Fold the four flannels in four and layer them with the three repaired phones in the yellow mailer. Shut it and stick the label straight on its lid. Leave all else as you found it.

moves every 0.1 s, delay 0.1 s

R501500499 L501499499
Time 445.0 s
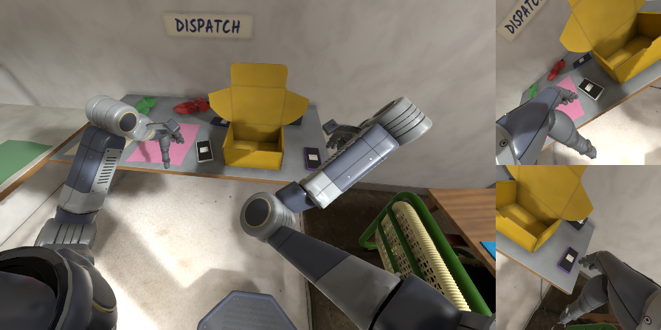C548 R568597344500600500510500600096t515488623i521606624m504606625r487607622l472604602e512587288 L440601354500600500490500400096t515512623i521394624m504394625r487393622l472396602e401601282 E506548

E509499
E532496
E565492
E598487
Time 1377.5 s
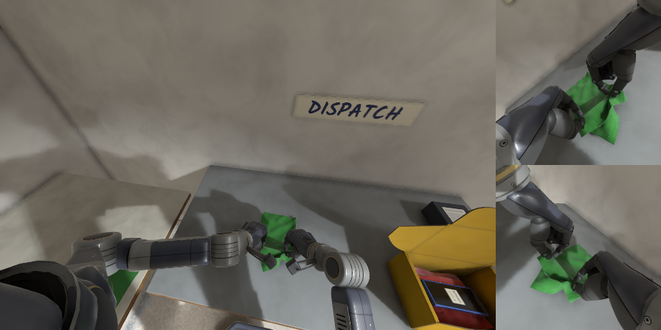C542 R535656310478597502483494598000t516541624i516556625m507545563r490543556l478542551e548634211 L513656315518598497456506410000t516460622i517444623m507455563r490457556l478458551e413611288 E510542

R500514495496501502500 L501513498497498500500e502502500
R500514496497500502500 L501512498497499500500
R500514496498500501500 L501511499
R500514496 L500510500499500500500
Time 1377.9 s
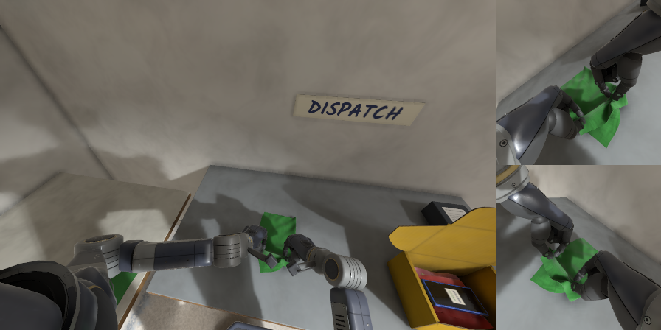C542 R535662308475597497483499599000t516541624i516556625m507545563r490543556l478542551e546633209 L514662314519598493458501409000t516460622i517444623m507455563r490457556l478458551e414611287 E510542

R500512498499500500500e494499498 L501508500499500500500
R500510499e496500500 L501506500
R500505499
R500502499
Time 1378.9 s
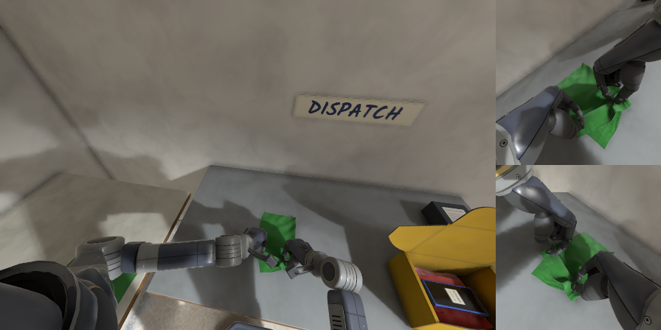C542 R535667307475597496484500599000t516541624i516556625m507545563r490543556l478542551e545633209 L514665315519598492458500409000t516460622i517444623m507455563r490457556l478458551e415612287 E510542

Lt499524502i498478502m500501506r500501506l501502507
Lt499523502i499479502m500501508r500501505l501501505
Ll500500503
Lm500500505r500500502l500500502
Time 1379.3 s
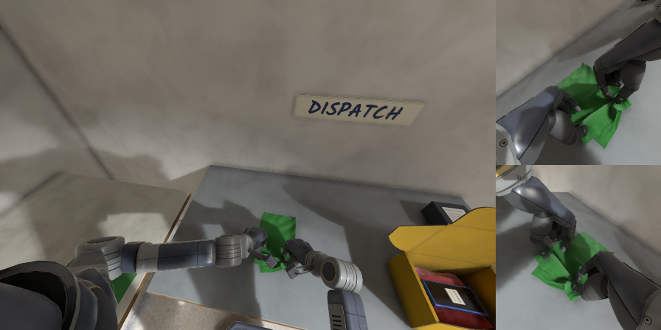C542 R535667307475597496484500599000t516541624i516556625m507545563r490543556l478542551e545633209 L514665315519598492458500409023t515479624i515426625m507457570r490459562l479461556e414612287 E510542

Lr500500502
R500500499 Lr500500502
Lr500500502l501500502
hold
Lr500501501
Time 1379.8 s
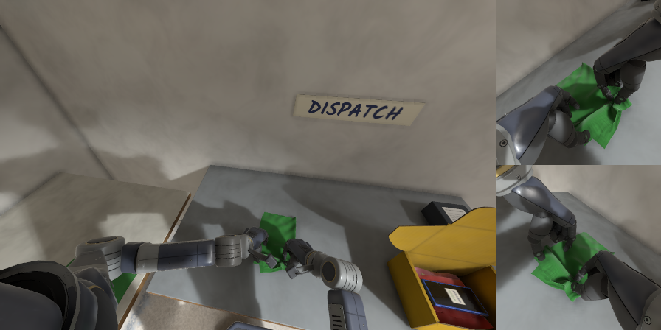C542 R535667307475597495484500599000t516541624i516556625m507545563r490543556l478542551e545633209 L514665315519598492458500409031t515485625i515422626m507457575r490459565l479461560e414612287 E510542

Lr500501501
L500499499500499500500
L500498498499498499500
L500497497499497498500
L501497497499496498500
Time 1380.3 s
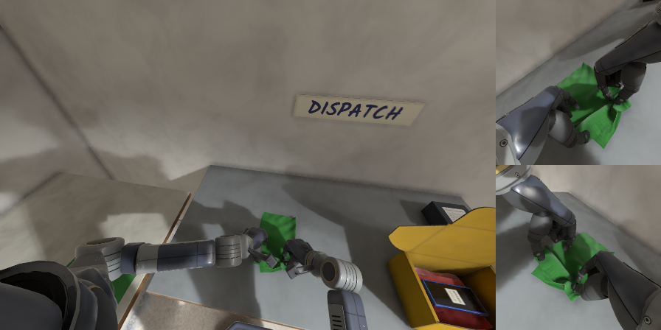C542 R535667307475597495484500599000t516541624i516556625m507545563r490543556l478542551e545633209 L514664315520598491460500408031t515485625i515422626m507457575r490460566l479461560e414612287 E510542

L501498496499496498500
L501498496499496497500
L501498496499496497500
L501499496499496497500
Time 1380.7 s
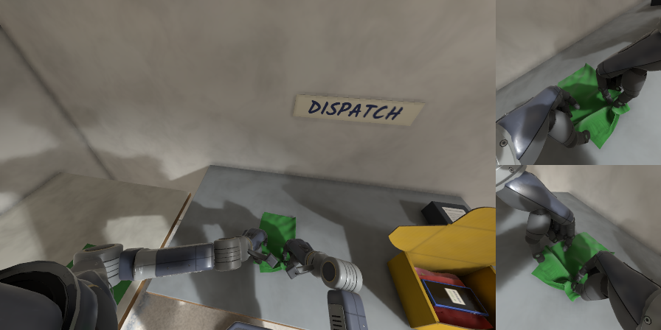C542 R535667307475597495484500599000t516541624i516556625m507545563r490543556l478542551e545633209 L515664314525596491466500406031t515485625i515422626m507457575r490460566l479461560e414614284 E510542

L501499496499496497500
L501499496500496497500
L502499495499496497500
L502499495499496497500
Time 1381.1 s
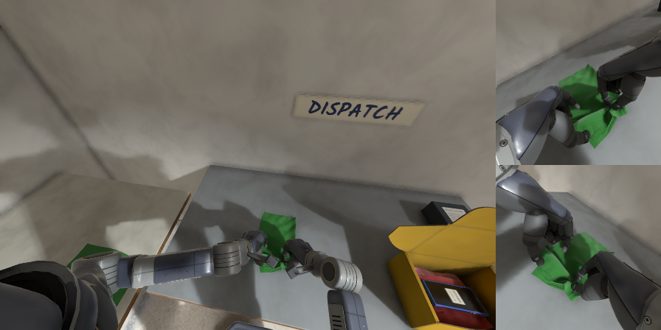C542 R535667307475597495484500599000t516541624i516556625m507545563r490543556l478542551e545633209 L515663312530595492472501404031t515485625i515422626m507457575r490460566l479461560e414617280 E510542

L501500495499497498500
L500500496500498499500
L500500498500498499500
hold
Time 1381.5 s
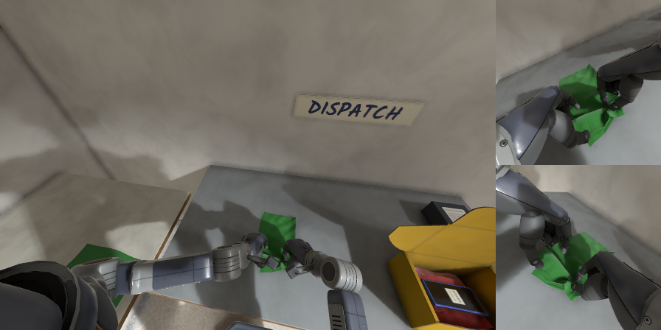C542 R535667307475597495484500599000t516541624i516556625m507545563r490543556l478542551e545633209 L516663311533594492476500403031t515485625i515422626m507457575r490460566l479461560e414618277 E510542

hold
L500502499
L500506498
L500507498
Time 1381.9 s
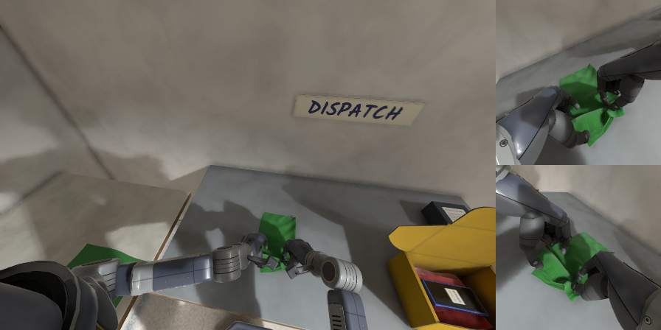C542 R535667307475597495484500599000t516541624i516556625m507545563r490543556l478542551e545633209 L516665310533594492477500403031t515485625i515422626m507457575r490460566l479461560e414619276 E510542

L500507498
L500507499
L500507499
hold
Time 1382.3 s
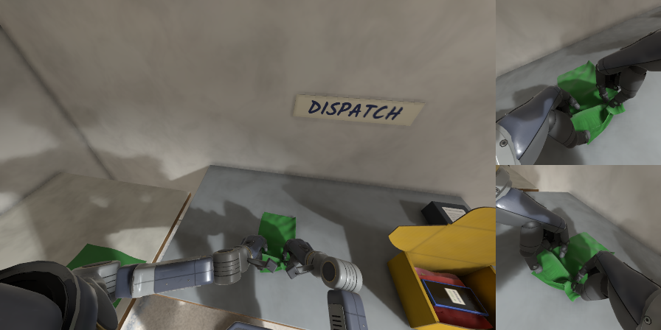C542 R535667307475597495484500599000t516541624i516556625m507545563r490543556l478542551e545633209 L516667310533594492477500403031t515485624i515422626m507457575r490460566l479461560e414619276 E510542

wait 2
Lt500496500i500505500
Lt500495500i500506500
hold
Lt500495500i500506500
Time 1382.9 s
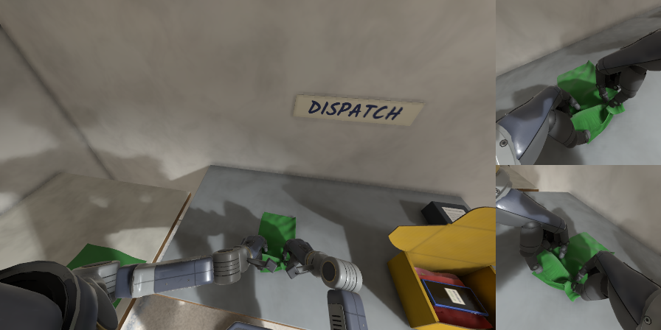C542 R535667307475597495484500599000t516541624i516556625m507545563r490543556l478542551e545633209 L516667310534594492477500403029t515484624i515424626m507457575r490460566l479461560e414619276 E510542

L500503499i500506500
Lt500495500i500507500
Lt499495500i500507500
Lt499495500i500508500
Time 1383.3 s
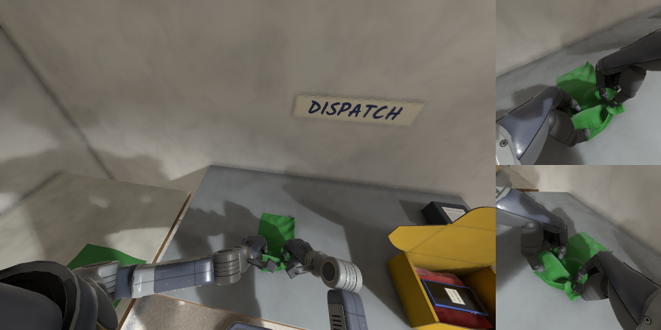C542 R535667307475597495484500599000t516541624i516556625m507545563r490543556l478542551e545633209 L516667310534594492477500403023t516481625i515429626m507457575r490460566l479461560e414619276 E510542

Lt499495499i500508499
Lt499494500i500509499
Li500509499
Lt499496500
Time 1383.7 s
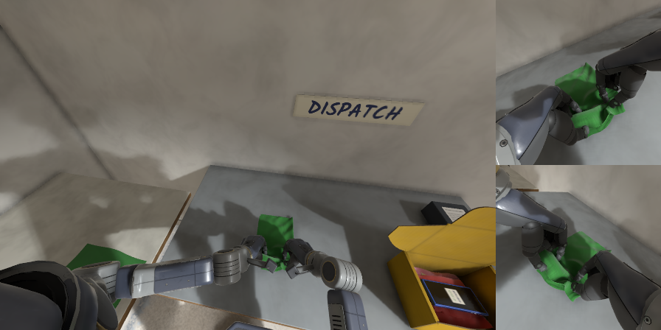C542 R535667307475597495484500599000t516541624i516556625m507545563r490543556l478542551e545633209 L516667310534594493477501403015t516476624i515436626m507457575r490460566l479461560e414619276 E510542

Lt499494500i501506500
Lt499494500i501506500
Lt499493500i501506500
Lt499492499i501507499
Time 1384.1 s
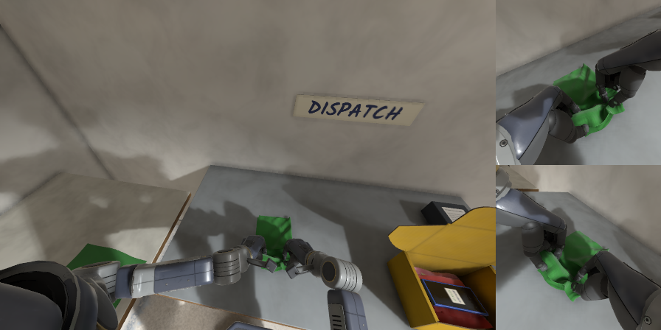C542 R535667307475597496484500599000t516541624i516556625m507545563r490543556l478542551e545633209 L516667310534594492477500403008t516473625i516443626m507457575r490460566l479461560e414619276 E510542

Lt499492499i501507498
Lt498491499i501507498
Lt498496499
hold
